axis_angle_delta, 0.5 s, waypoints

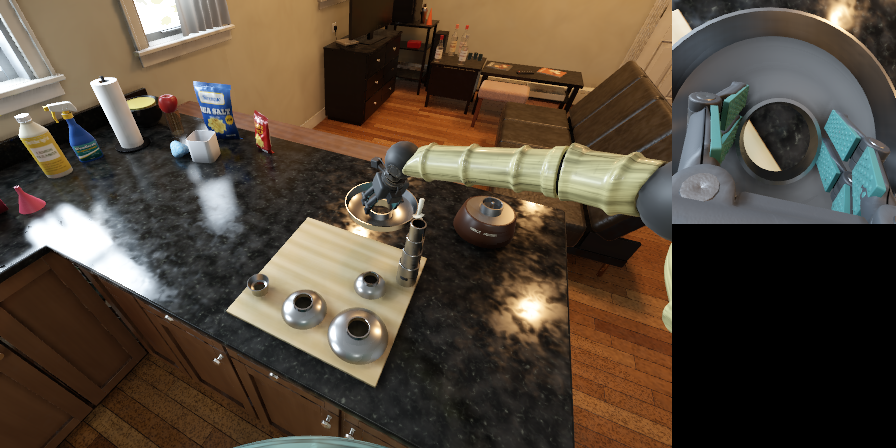R 899 137 135, 37 24 -90, 55 -83 0, 75. Base. Head 18 42. Camera 130 25 742, 70 23 -67, 31 -95 0

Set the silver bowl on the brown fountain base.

position: 9.8 -16.5 4.2; rotation: -0.05 0.01 -1.00 10.3; gripper: 6.5
base: 0.0 0.0 0.0
